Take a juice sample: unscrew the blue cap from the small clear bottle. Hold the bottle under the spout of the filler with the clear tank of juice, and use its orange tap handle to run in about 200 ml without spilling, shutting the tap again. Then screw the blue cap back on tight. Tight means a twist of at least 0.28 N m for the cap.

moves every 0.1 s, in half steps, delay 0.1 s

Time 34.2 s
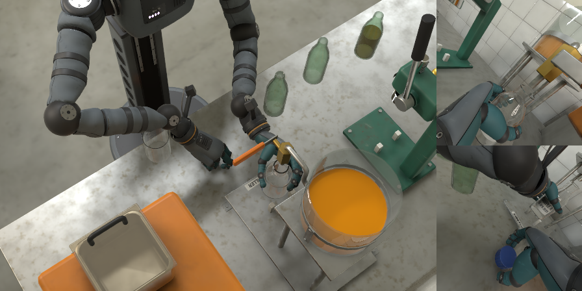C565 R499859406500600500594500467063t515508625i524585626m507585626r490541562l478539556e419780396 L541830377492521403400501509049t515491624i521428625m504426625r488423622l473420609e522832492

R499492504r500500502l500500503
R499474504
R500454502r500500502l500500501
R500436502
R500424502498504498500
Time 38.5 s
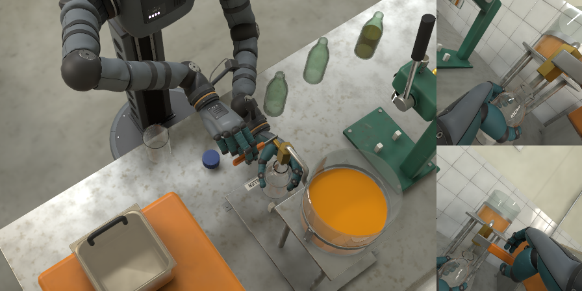C565 R519795380540571442540430441029t515524624i524568625m507569625r490541566l478539560e435744403 L541830377492521403400500509050t515491624i520428625m504426625r487422621l472419609e521832492

Rt500505500i500495500m500496501
Rt500506500i500494500
Rt500505500i500495500m500495500 Lt502466495l500503500
Rt500499500i500494500m500494500
Ri500494500m500494500
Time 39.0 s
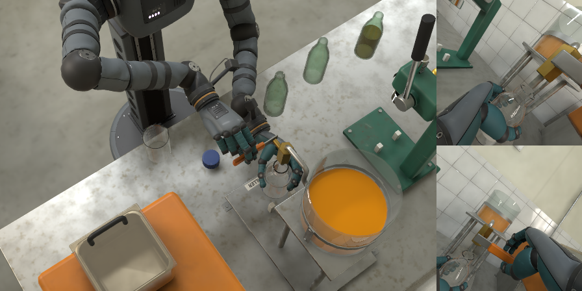C565 R519795381540571442541430441021t515528625i524562625m507564625r490541566l478539560e436744403 L541830377492521403400501509049t515491624i520428625m504426625r487422621l472419609e521832492

Ri500495500m500495500
Ri500494500m500494500
Ri500499500m500494500
Rm500494500
Rt501507499i499496499m499499499
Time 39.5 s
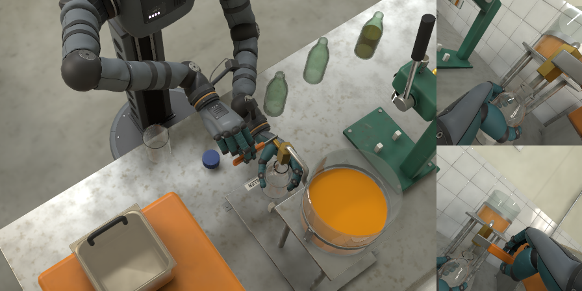C565 R519795380540571442540430441017t515526625i524558626m507556626r490541566l478539560e436744403 L541830377492521403400501509049t515491624i520428625m504426625r487423621l472420609e521832492

Rt501512498i498493498m499498498r500500498l501501498
R499498504498500502500t501515496i498492497m499496496r500500497
R501488506490500513500i498492497l501500497
R503476507480500523500t501512497m500494497r500500497l501500497
R505470509478500529500r500500497
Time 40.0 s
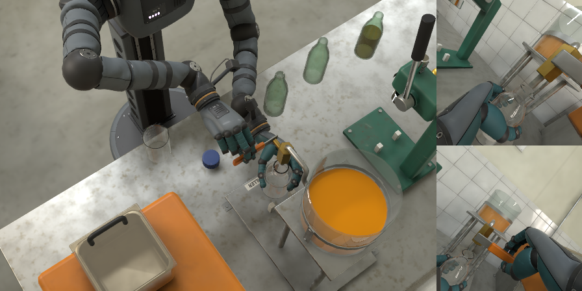C565 R519794380535571439545430445014t515528624i524557626m506556625r490541563l479539557e438741405 L541830377492521403400501509049t515491624i520428625m504426625r487423621l472420609e521832492

R507470509477500531500m500495497l500500498
R506472511477500531500r500501497l500500498 Lt500466495l501504500
R508474511477500531500
R510474512477500531500r500501497l500501498
R510476514477500531500e524494514
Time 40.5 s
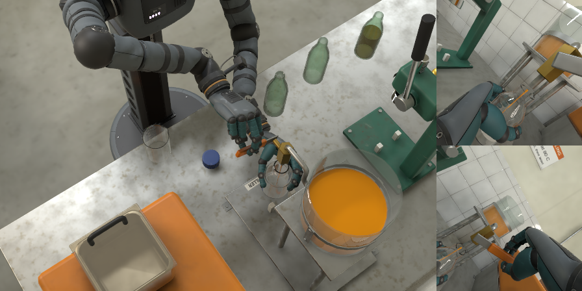C565 R521787382514564425566437459014t515528624i524557626m507556625r490541559l479539554e445733413 L541830377492521403400500509049t515491624i520428625m504426625r487423621l472420609e521832492

R510478514477500531500e520512499
R512480514477500531500r500501498l500501498e521518497
R514480514477498531500e524514502
R514480514477498531500
R516482516478500529500
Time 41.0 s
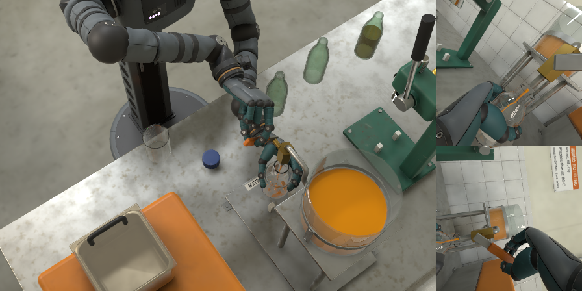C565 R525782384497549413583453471014t516528625i524557626m507556625r490542556l478541551e451734415 L541830377492521403400500509049t515491624i520428625m504426625r487423621l472420609e521832492

R516484516478500529500
R518488517477498531500t498512497m499495498l500501500e533502523
R518488517477498531500e530514513
R518490517477500531500e531518509
R516492516480500527500e528522504
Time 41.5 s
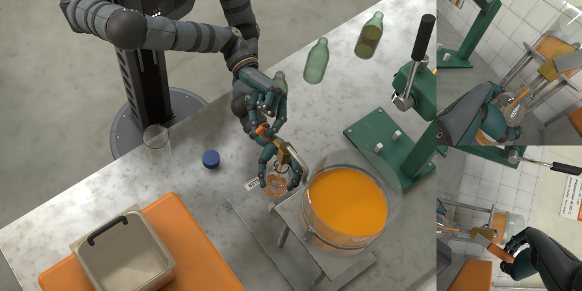C565 R530778387485526405594474479014t516528625i524557626m506556625r490543556l478542551e460735421 L541830377492521403400500509049t515491624i520428625m504426625r487423621l472420609e521832492

R510494512487498516500e516516498
R501496506495498505500
Rt497512497i499494498
hold
hold
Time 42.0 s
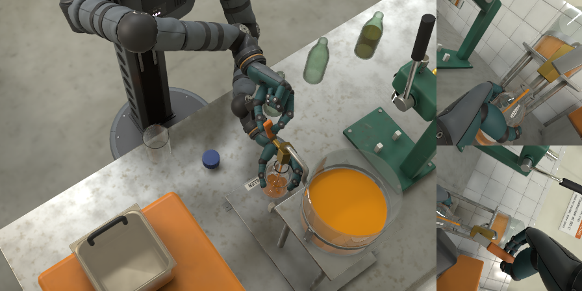C565 R532777389483517403597483480013t516528625i524556626m506556625r490543556l478542551e462736421 L542830377492521403400500509049t515491624i520428625m504426625r487423621l472420609e521832492

hold
hold
hold
Rt496512497m500496498
hold
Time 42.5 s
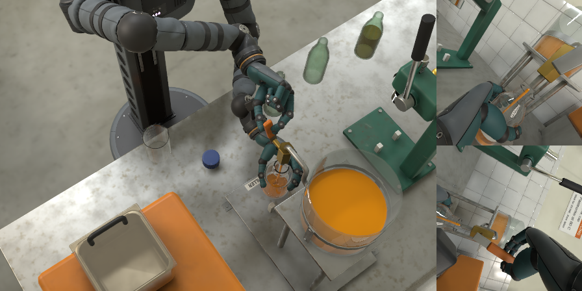C565 R532777389483517403597483480013t516528625i524557626m506556625r490543556l478542551e462736421 L542830377492521403400500509049t515491624i520428625m504426625r487423621l472420609e521832492

hold
hold
hold
hold
hold
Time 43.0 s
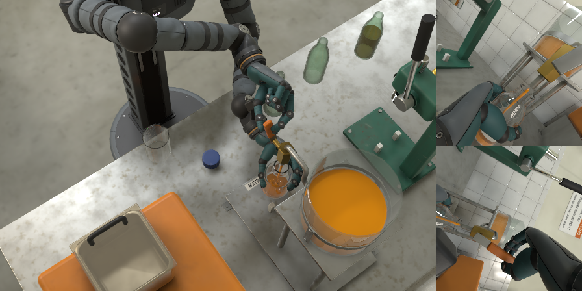C565 R532777389483517403597483480014t514528625i524557626m506556625r490543556l478542551e462736421 L541830377492521403400500509049t515491624i520428625m504426625r487423621l472420609e521832492

hold
hold
hold
hold
Lt499466495i500520494m501515494
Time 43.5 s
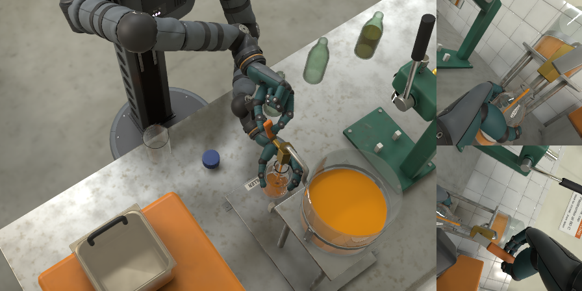C565 R532777389483517403597483480013t514528625i524557626m506556625r490543556l478542551e462736421 L542830377492521403400500509049t515491624i520428625m504426625r487423621l472420609e521832492

hold
hold
hold
hold
hold
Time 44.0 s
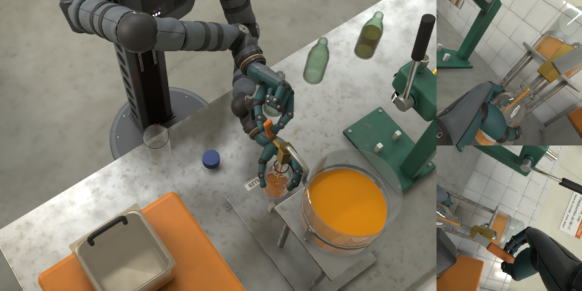C565 R532777389483517403597483480013t514528625i524557626m506556625r490543556l478542551e462736421 L542830377492521403400500509049t515492624i521428625m504427625r487423621l472420609e521832492

hold
hold
hold
hold
hold
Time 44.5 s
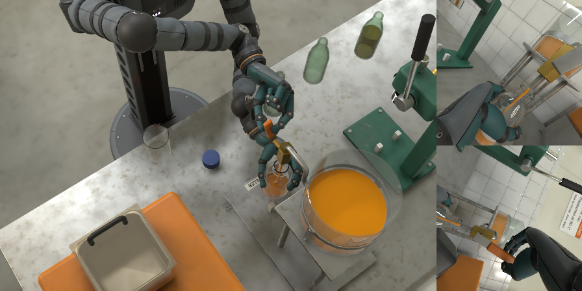C565 R532777389483517403597483480013t514528625i524557626m506556625r490543556l478542551e462736421 L542830377492521403400500509049t515492624i521428625m504427625r487423621l472420609e521832492

hold
hold
hold
hold
hold
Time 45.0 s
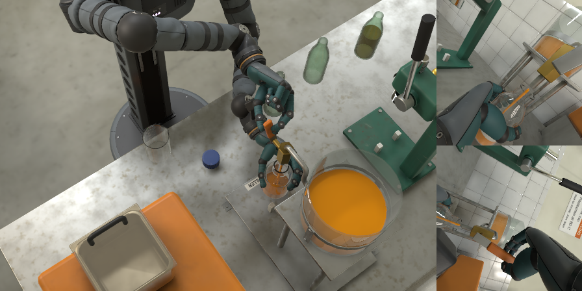C565 R532777389483517403597483480013t514528625i524557626m506556625r490543556l478542551e462736421 L542830377492521403400500509049t515492624i521428625m504427625r487423621l472420609e521832492

hold
hold
Rt499512497
hold
hold
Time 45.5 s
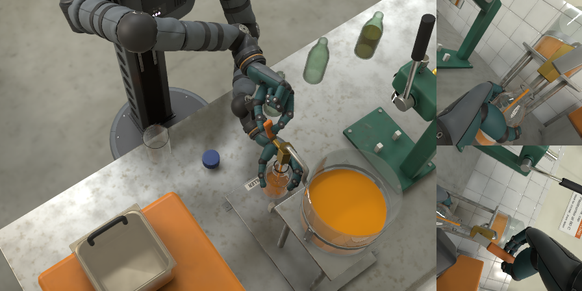C565 R532777389483517403597483480013t514528625i524557626m506556625r490543556l478542551e462736421 L542830377492521403400500509049t515492624i521428625m504427625r487423621l472420609e521832492

hold
hold
hold
hold
hold
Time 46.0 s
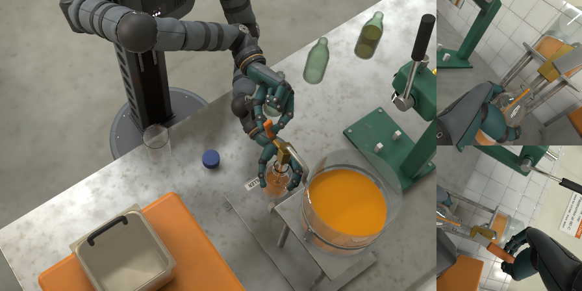C565 R532777389483517403597483480013t514528625i524557626m506556625r490543556l478542551e462736421 L542830377492521403400500509049t515492624i521428625m504427625r487423621l472420609e521832492

hold
Lt501466495m501514495
hold
hold
hold
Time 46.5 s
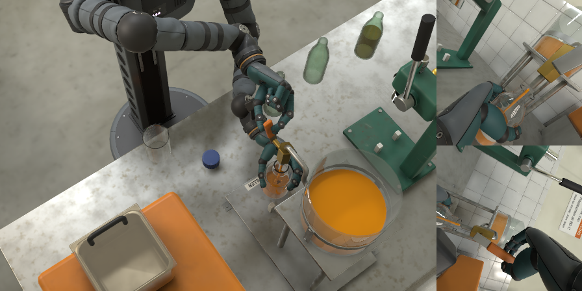C565 R532777389483517403597483480013t514528625i524557626m506556625r490543556l478542551e462736421 L542830377492521403400500509049t515491624i521428625m504426625r487423621l472420609e521832492

hold
hold
hold
hold
hold
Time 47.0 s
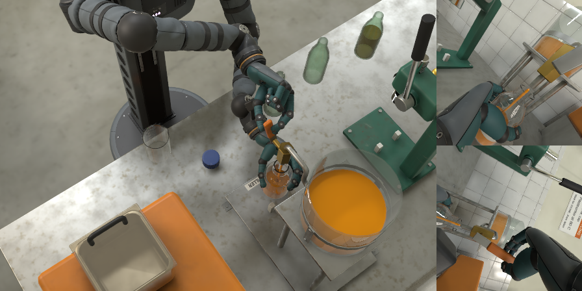C565 R532777389483517403597483480013t514528625i524557626m506556625r490543556l478542551e462736421 L542830377492521403400500509049t515491624i521428625m504426625r487423621l472420609e521832492

hold
hold
hold
hold
hold
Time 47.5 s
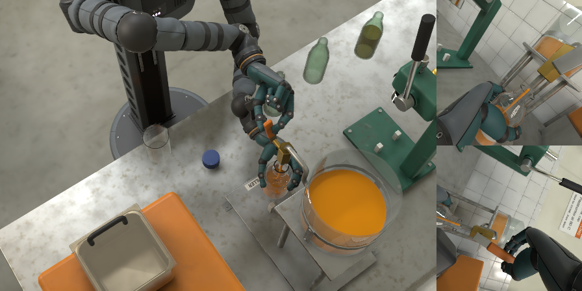C565 R532777389483517403597483480013t514528625i524557626m506556625r490543556l478542551e462736421 L542830377492521402400500509049t515491624i521428625m504426625r487423621l472420609e521832492

hold
hold
hold
hold
hold
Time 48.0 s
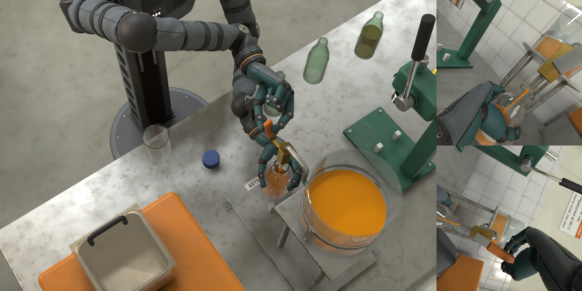C565 R532777389483517403597483480013t514528625i524557626m506556625r490543556l478542551e462736421 L542830377492521402400500509049t515491624i521428625m504426625r487423621l472420609e521832492

hold
hold
hold
hold
hold
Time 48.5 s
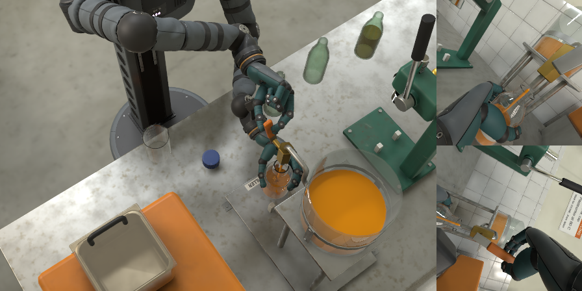C565 R532777389483517403597483480013t514528625i524557626m506556625r490543556l478542551e462736421 L542830377492521402400500509049t515491624i521428625m504426625r487423621l472420609e521832492

hold
hold
hold
hold
Lt502466495r501505499
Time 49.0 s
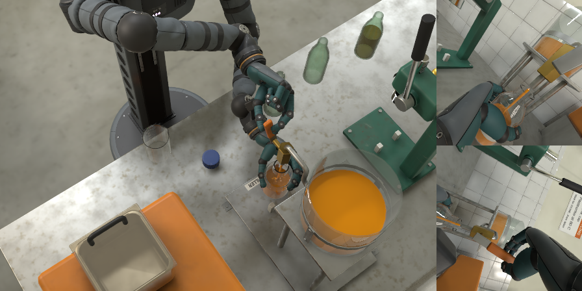C565 R532777389483517403597483480013t514528625i524557626m506556625r490543556l478542551e462736421 L542830377492521402400500509049t515491624i521428625m504426625r487423621l472420609e521832492

hold
hold
hold
hold
hold
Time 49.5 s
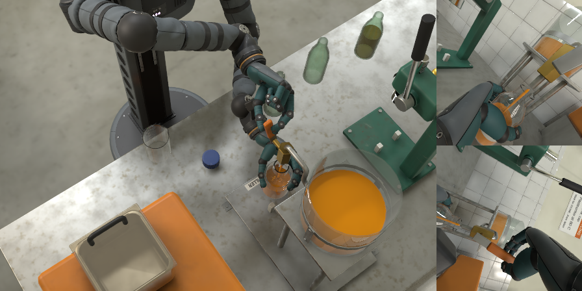C565 R532777389483517403597483480013t514528625i524557626m506556625r490543556l478542551e462736421 L542830377492521402400500509049t515491624i521428625m504426625r488423621l473420609e521832492

hold
hold
Rt500512497i499493498
hold
hold
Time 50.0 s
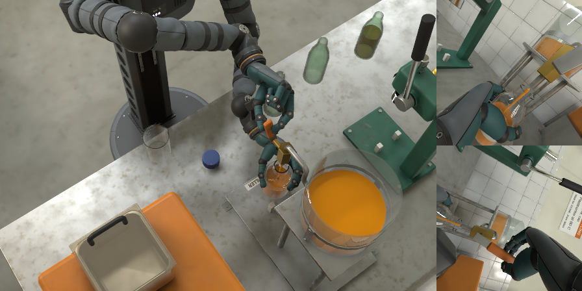C565 R532777389483517403597483480014t514528625i524557626m506556625r490543556l478542551e462736421 L542830377492521402400500509049t515491624i521428625m504426625r488423621l473420609e521832492

hold
hold
hold
R490498497508500489500
R481500491516500476500
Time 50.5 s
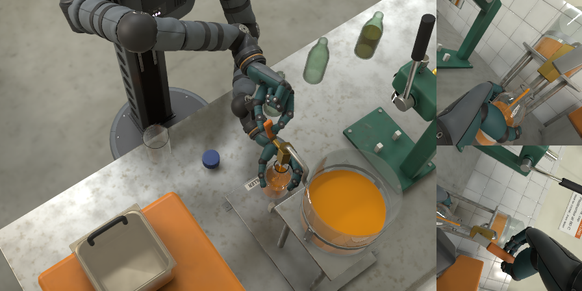C565 R532777389484518403596482480013t514528625i525557626m507556625r490543556l478542551e461736420 L542830377492521402400500509049t515491624i521428625m504426625r488423621l473420609e521832492

R475504488520500471500
R475508490522500471500t501506498i498491496
R475510490520500471500
R475512490520500471500i498492497
R475514490522500473500
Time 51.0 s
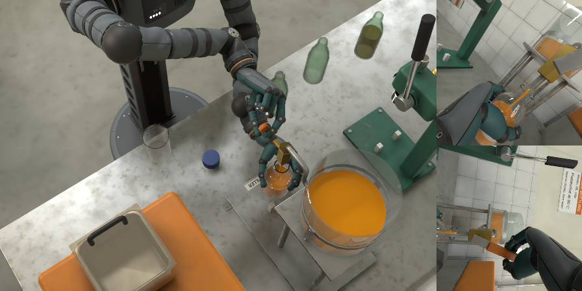C565 R527779385492539408588460475007t513534623i525556625m506555625r490543556l478542551e452738413 L542830377492521402400500509049t515491624i521428625m504426625r488423621l473420609e521832492

R475516492522500473500
R477518493520500471500i498491497
R479520493520500471500t502504499i498491497
R481520495522500473500
R480522497522500473500
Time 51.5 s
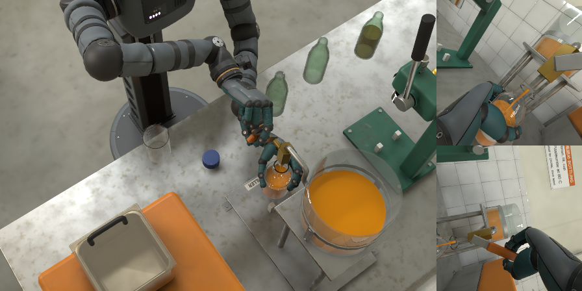C565 R523783382506556418574442466007t514535623i525556625m506555625r490543556l478542551e443743406 L541830377492521402400500509049t515491624i521428625m504426625r488423621l473420609e521832492

R482524497520498471500
R484526498520498471500i498492497
R486526500522500473500i497492497
R488528502522500473500
R490528502522498473500t502504499e481524489
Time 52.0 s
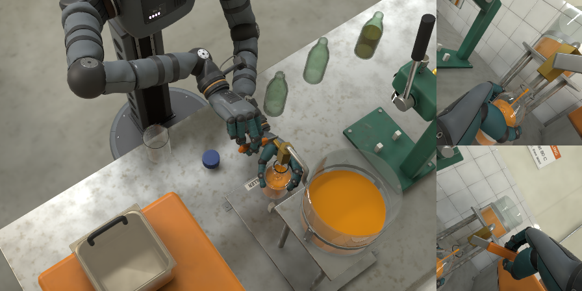C565 R520789380523567430557432453007t514535623i524556625m506555625r490543556l478542551e436751400 L541830377492521403400501509049t515491624i521428625m504426625r488423621l473420609e521832492

R491528505520498471500e492490503
R493528507520498471500i499491497e510460518
R495528507522498473500i499492497e524446530
R497526508519498479500e532448533
R499522510514500484500e537458534 Ll502504501
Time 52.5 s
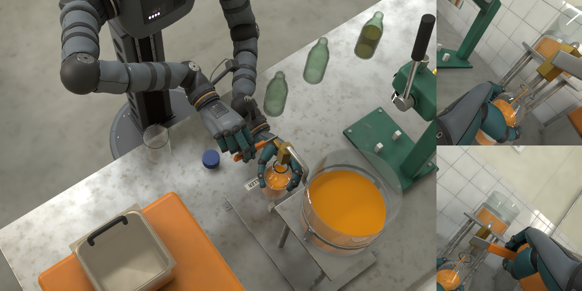C565 R519795380543570443537429441006t514535623i524556625m506555625r490543556l478542551e437741405 L541830377492521403400501509049t515491624i521428625m504426625r488423621l473420609e521832492

R498518512512500486500e541464534
R498516512510498489500e538472532
R499512510507498495500e525486520 Ll501501500
hold
hold
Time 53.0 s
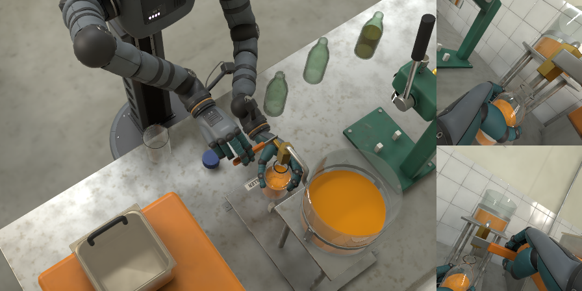C565 R519798380551569448529430435006t514535623i524556625m506555625r490543556l478542551e443734411 L541830377492521402400501509049t515491624i521428625m504426625r488423621l473420609e521832492

hold
R500504512
hold
R499496504500500500500
Ri498492497
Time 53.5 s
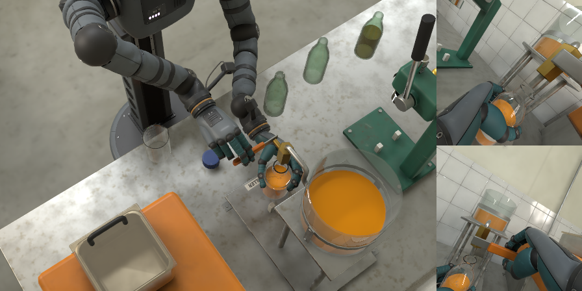C565 R519798380551569449529430435006t514535623i524556625m506555625r490543556l478542551e443734412 L541830377492521403400501509049t515491624i521428625m504426625r488423621l473419609e521832492

R499498506
hold
R499496504i499493498
hold
hold
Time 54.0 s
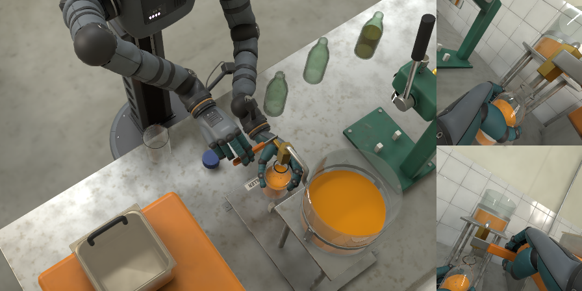C565 R519797379551569449529430435006t514533623i523553624m506553624r490543556l478542551e443734412 L541830377492521403400501509049t515491624i521428625m504426625r488423621l473419609e521832492

hold
Ri499495498
R497500506t501503499i499498499m500499500
Rt500499500i500501500m500501500
hold
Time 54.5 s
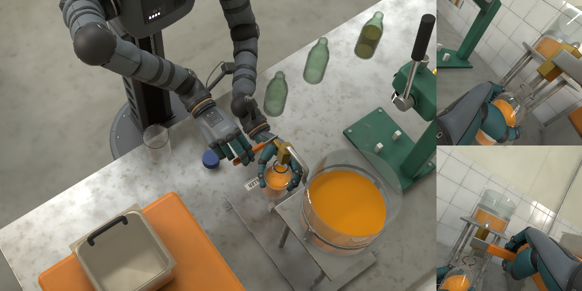C565 R519797379551569449529430435007t514532623i524554625m506553624r490543556l478542551e443734411 L541830377492521403400501509049t515491624i521428625m504426625r488423621l473419609e521832492

Rt500498500i500501500m500502500
R499500504t500498500i500502500m500502500
Rt500497500i500503500m500504500
Rt500491501i500513500m500513501r500498503l500500502
Rt501486501i500518500m500518501r500498506l501498505
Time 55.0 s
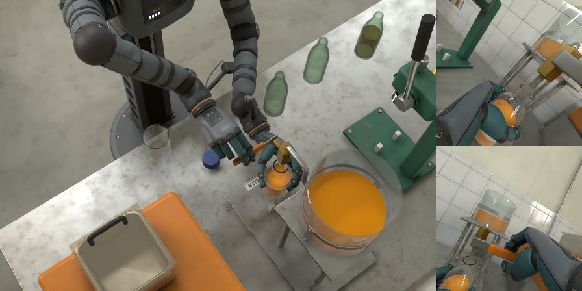C565 R519797379551569449529430435014t514529623i524558625m506557624r490543556l478542551e443734412 L541830377492521402400501509049t515491624i521428625m504426625r488423621l473419609e521832492

Rt501482501i500521500m500520501r500498506l501497505
Rt501481500i500519500m500520500r500500503l501498505 Lt502466495l499502500
Rt500488500r500500502l500500502
Rt500495500r500500502l500500502
Rr500499503l500500502
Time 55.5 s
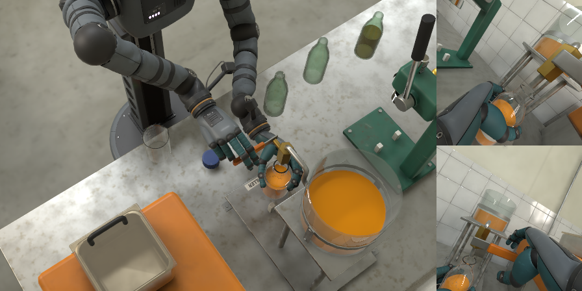C565 R519797379551569449529430435064t515506624i524585625m506585625r490540562l478540557e443734411 L541830377492521402400501509049t515491624i521428625m504426625r488423621l472419609e521832492

Rt500501500r500500502 Lr500505500l501503500
R492492513t500501500r500500502e490500497
R482484528500500502500e477498493
R470476542501498504500e459498490
R458472550501494506500e443498488
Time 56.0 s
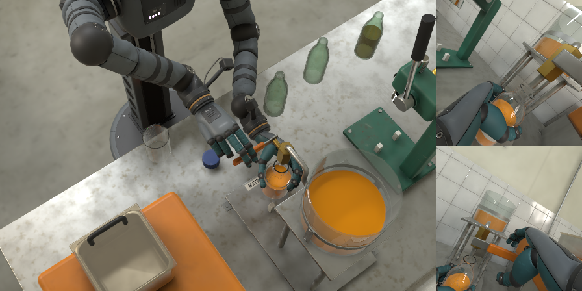C565 R517795383550570449530431435064t515507625i524586625m506586625r490540566l478540559e438733410 L541830377492521402400500509049t515491624i521428625m504426625r488423622l473420609e521832492

R453484556506488511500e433504486
R455502560509482520500e427510485
R459522561512478526500e432522482
R464534555512476526500e440532479
R472548542512476526500e453540477
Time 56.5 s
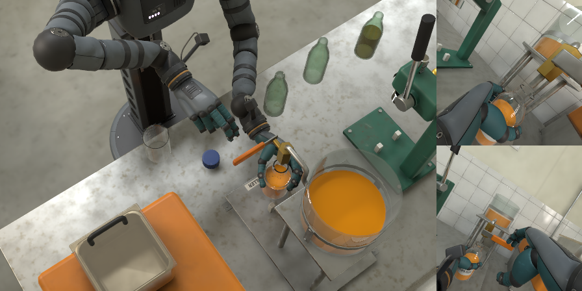C565 R505796399544581462550443436064t515507625i524586625m506586625r490540566l478540559e419737406 L541830377492521403400501509049t515491624i521428625m504426625r488423622l473420609e522832492

R481562530514476526500e465550475
R491574519514476526500e476560472
R497582510512476526500e482568471
R499586504512476526500e491568476
R499586504512476526500e501564482
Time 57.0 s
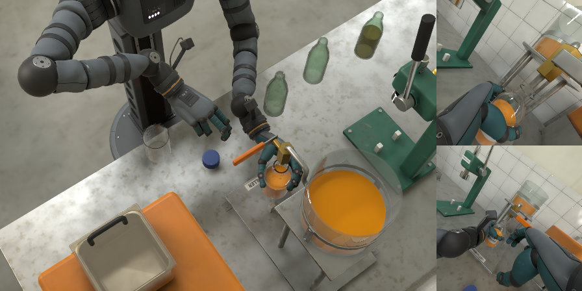C565 R501816405528594482576466444064t515507625i524586625m506586625r490540566l478540559e413753399 L541830377492521403400501509049t515491624i521428625m504426625r488423622l473420609e521832492

R499582506510476526500e506558485
R499578506511478524500e512550488
R501570504511480522500e518544490
R501562504510484518500e525528494
R499552504506486515500e527518496
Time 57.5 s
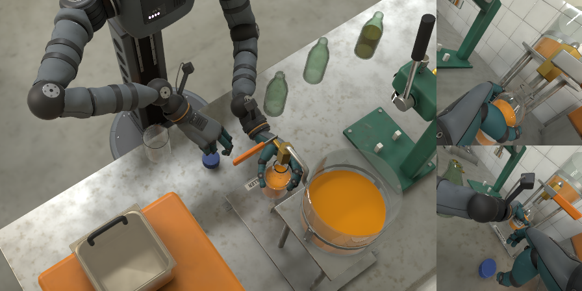C565 R500838406508600496591491460064t515507625i524586625m506586625r490540566l478540559e417765396 L541830377492521403400501509049t515491624i521428625m504426625r488423622l473420609e521832492

R499542504504488513500e521518497
R499526504503492507500e512516498
R499508504502498502500e506508499
hold
hold
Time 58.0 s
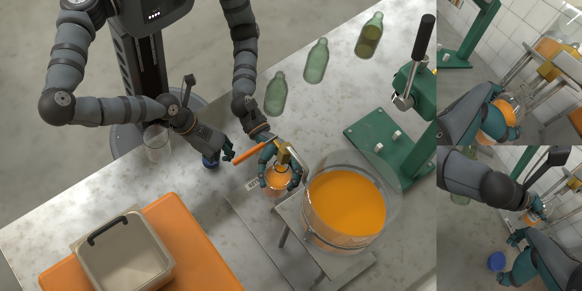C565 R500846407500600500594500466064t515507625i524586625m506586625r490540566l478540559e419768396 L541830377492521402400501509049t515491624i521428625m504426625r488423622l473420609e521832492

R500502502i500499500
R499520504t500502500i500498500m500499500
R499540506t501507500i499496500m500497500r500500499l501500499 Lr500506499
R499546504t500501500i500499500m500499500r500500501l501500500
R497544504t500505500i500497500m500496500r500500499
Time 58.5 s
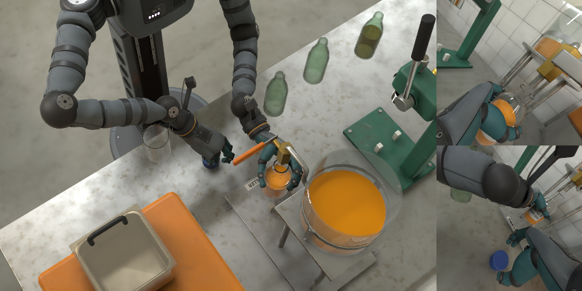C565 R500852407500600500594500466059t515511625i524583625m506585625r490540565l479540559e420774396 L541830377492521403400501509049t515491624i521428625m504426625r487423622l473420609e521832492

R497534504t500498500i500501500m500499500r500500501
R499524504m500500501
R500512502i500502500m500501500
Rm500501500
hold
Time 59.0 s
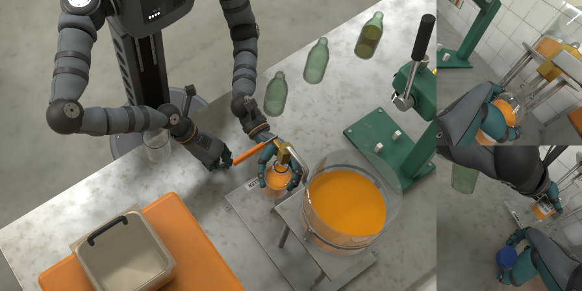C565 R499859407500600500594500466059t515510625i524584625m506584626r490540566l479540559e421778396 L541830377492521403400501509049t516491624i521428625m504426625r487423622l473420609e521832492

hold
Rt500505500i500495500m500495500
hold
Ri500495500m500495500
Rt500504500i500495500m500495500
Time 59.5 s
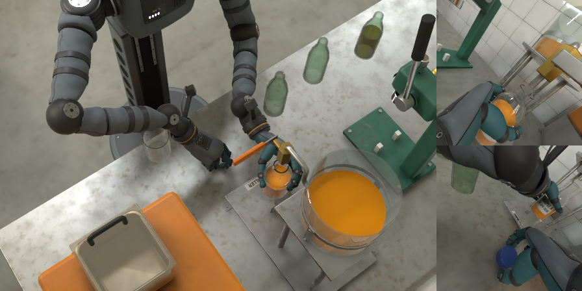C565 R499859407500600500594500466052t515513625i524580625m506580625r490540566l479540559e421778396 L541830377492521403400501509049t516491624i521428625m504426625r487423622l473420609e521832492

Rt500504500i500495500m500495500
Rt500504500i500495500m500495500
Rt500504500i500495500m500495500
Rt500499500i500496500m500495500
Rt500501499i500501500m500499499
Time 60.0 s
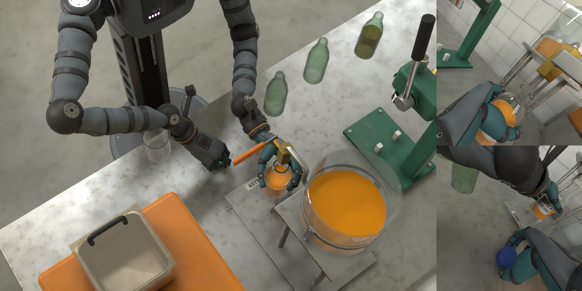C565 R499859407500600500594500466042t515517625i524573625m506574626r490540566l479540559e421778396 L541830377492521403400501509049t516491624i521428625m504426625r487423622l473420609e521832492

Rt501514497i499496499m500494498r500500499l500500499
Rt502529493i499489497m500490496r500500497l500500497
Rt503535490i498484496m499484495
R499488504i498484496m499483494r500500497
R499468504t502533490i498483496m499482494r500500497l500500498
